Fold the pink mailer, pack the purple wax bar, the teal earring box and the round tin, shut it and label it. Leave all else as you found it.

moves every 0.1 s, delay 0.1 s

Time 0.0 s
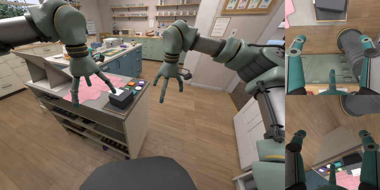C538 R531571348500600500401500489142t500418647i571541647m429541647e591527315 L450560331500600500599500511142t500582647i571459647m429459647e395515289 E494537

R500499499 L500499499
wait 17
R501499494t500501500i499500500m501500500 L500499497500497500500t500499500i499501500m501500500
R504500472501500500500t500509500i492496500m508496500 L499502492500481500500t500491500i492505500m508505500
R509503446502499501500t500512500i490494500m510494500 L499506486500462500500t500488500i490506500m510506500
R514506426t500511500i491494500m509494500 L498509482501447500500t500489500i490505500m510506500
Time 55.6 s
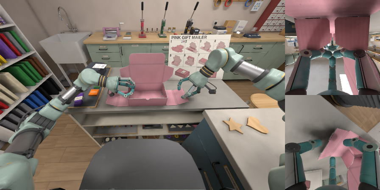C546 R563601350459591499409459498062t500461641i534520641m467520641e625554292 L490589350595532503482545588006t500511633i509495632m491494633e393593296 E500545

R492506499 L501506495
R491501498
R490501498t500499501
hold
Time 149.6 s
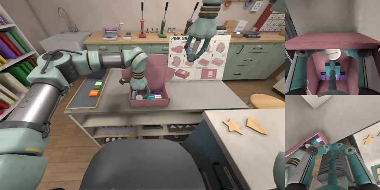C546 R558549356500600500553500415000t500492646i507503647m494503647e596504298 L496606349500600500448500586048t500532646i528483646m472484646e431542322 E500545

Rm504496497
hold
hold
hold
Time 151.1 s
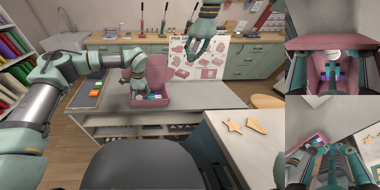C546 R558549356500600500553500415000t500492646i507503647m493503646e595504298 L496606349500600500448500586051t500533646i529483646m471483646e431542322 E500545

R448482513505488499500 L500475498
R438480514507486498500 L499464498
R439482514508485498500 L499458496
R444486512508485498500 L499455494
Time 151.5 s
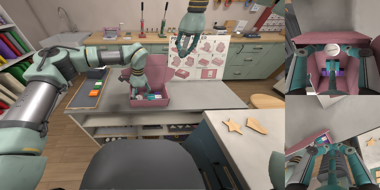C546 R545545360501600504561503421000t500492646i507503647m493503646e585502301 L496600349500600500448500586051t500534646i529483646m471483646e431538321 E500545

R452489511508485499500 L498459490505505495500i499500500
R460492509507486499500 L494465484515514486500t500494499i492505498m508505498
R467494507507487499500 L489472479524524478500t500497501i497502501m503501501
R471495505507486498500 L483478475532531471500t500494499i492505498m508504498
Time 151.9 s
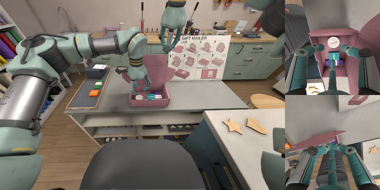C546 R529541365501599513573508433000t500492646i507503647m493503646e572500304 L496587347505600505453498588049t500533646i528484646m472484646e427531319 E500545

R475496504508485498500 L481485475533532470500t500486496i483510493m517510493
R482498503508485498500 L483495480524523478500t500501501i502499501m499499501
R488500501507486499500 L488506488513513488500
R495508500505490500500m504497497 L493514495m490494504
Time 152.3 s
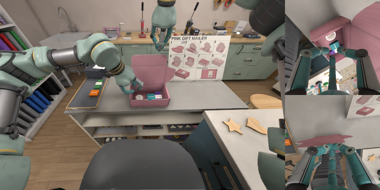C546 R521540367501598521584511446000t500492646i507503647m493503646e568500305 L492581341540587530479477595023t500522644i516491643m484491642e401541310 E500545

R501514499 L496517499i505497501
R502517499t500504499m504497498 L498514499
R501515496
R500511488
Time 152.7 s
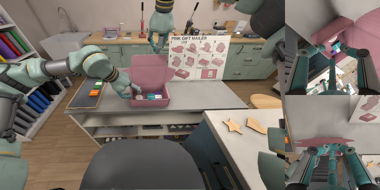C546 R519544368499597525588513454000t500492646i507503647m493503646e570501306 L489586340545584531483474595044t500530647i526485647m474485646e395546307 E500545

R500508481i496497497m504497498
R501510476t500504498 L500500499
R501513475
R501516475t500504498 Li501499501
